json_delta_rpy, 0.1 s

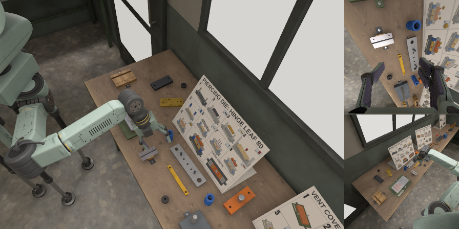R 752 -31 983, 35 -2 -93, 80 53 29, 82. Base. Camera 906 -503 1892, -12 56 -82, 97 24 3

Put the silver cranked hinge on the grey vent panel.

{"arm": {"position": {"x": -2.6, "y": 0.5, "z": -4.1}, "rotation": {"roll": 0.0, "pitch": 0.9, "yaw": 0.5}}}
